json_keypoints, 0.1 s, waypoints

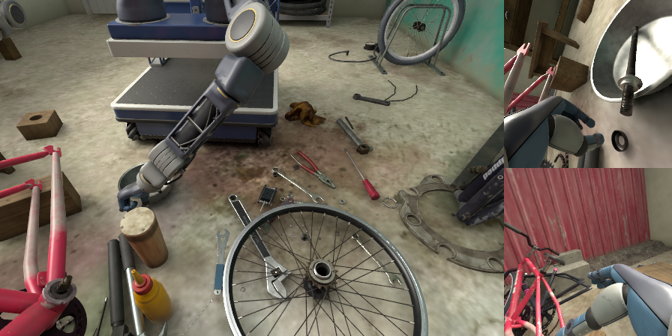R 535 -417 411, 68 61 -41, 71 -69 15, 81, tips 13 -10 103, 18 89 104, 3 90 105, -11 90 102. L 658 -85 48, 29 -10 -95, 6 99 -8, 6, tips 13 -26 104, 13 -53 106, 5 -37 62, -8 -34 55. Camera 1055 269 598, -74 -6 -67, -8 100 -1
{"right": {"points": [454.1, -490.2, 460.0, 499.6, -382.0, 403.7, 571.2, -451.2, 418.6], "thumb": [12.5, -10.3, 103.3], "index": [17.8, 89.0, 104.3], "middle": [3.3, 89.6, 105.3], "ring": [-10.5, 89.9, 102.2]}, "left": {"points": [622.4, -73.0, 162.4, 658.5, -71.9, 47.2, 656.9, -97.8, 49.4], "thumb": [12.5, -26.3, 104.2], "index": [12.7, -53.0, 105.5], "middle": [5.3, -36.9, 62.3], "ring": [-8.2, -33.9, 55.4]}}

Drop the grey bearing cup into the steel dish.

{"right": {"points": [453.9, -490.6, 459.9, 499.4, -382.5, 403.6, 570.9, -451.7, 418.5]}, "left": {"points": [623.3, -72.0, 145.0, 658.9, -70.7, 29.6, 657.2, -97.0, 31.8], "thumb": [12.5, -26.4, 104.2], "index": [12.4, -53.4, 105.5], "middle": [5.2, -37.0, 62.6], "ring": [-8.2, -34.2, 55.9]}}
